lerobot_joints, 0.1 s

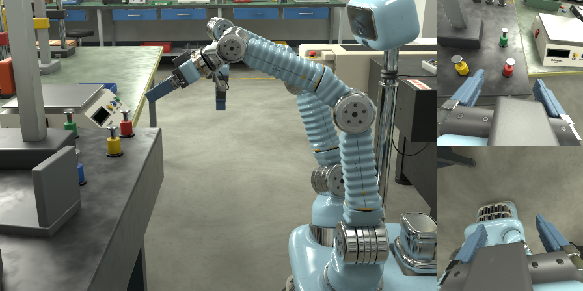R joints -19 12 8 60 -22 115 19, 424 -203 9, 0 0 -100, 0 -100 0, 94. L joints 93 -23 95 66 10 54 -6, 570 125 123, 84 -15 -53, -17 -99 1, 94. Torso joints 137. Camera 378 1406 423, 3 -94 -33, -100 -3 -1
{"right_j1.pos": -18.6, "right_j2.pos": 12.3, "right_j3.pos": 8.4, "right_j4.pos": 60.3, "right_j5.pos": -21.7, "right_j6.pos": 115.3, "right_j7.pos": 18.9, "right_grip.pos": 100, "left_j1.pos": 92.8, "left_j2.pos": -23.3, "left_j3.pos": 95.5, "left_j4.pos": 66.4, "left_j5.pos": 9.6, "left_j6.pos": 54.3, "left_j7.pos": -6.3, "left_grip.pos": 100, "t1.pos": 136.5}

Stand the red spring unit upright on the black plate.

{"done": true}
